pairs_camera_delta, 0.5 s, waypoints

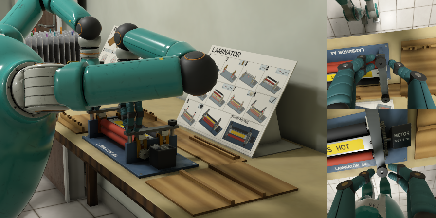R -91 43 1455, 0 97 24, 39 22 -89, 30, tips 0 -24 145, 12 22 146, -12 23 147. L -222 -13 1682, 0 97 25, -34 -23 91, 30, tips 0 24 145, 12 -23 147, -12 -23 147. Base. Camera 1308, 0 -97 -24

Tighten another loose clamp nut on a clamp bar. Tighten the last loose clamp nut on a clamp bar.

R: position x=+0 y=+0 z=+0 rotation rx=+0.0 ry=+3.5 rz=+0.8 grip=-15 thumb thumb_x=+0 thumb_y=+8 thumb_z=+0 index index_x=+0 index_y=-6 index_z=+0 middle middle_x=+0 middle_y=-6 middle_z=+0 | L: position x=+0 y=+0 z=+0 rotation rx=-0.1 ry=+3.4 rz=+0.9 grip=-13 thumb thumb_x=+0 thumb_y=-7 thumb_z=-1 index index_x=+0 index_y=+6 index_z=-1 middle middle_x=+0 middle_y=+6 middle_z=-1 | base forward=+0 left=+0 turn_left=+0.0
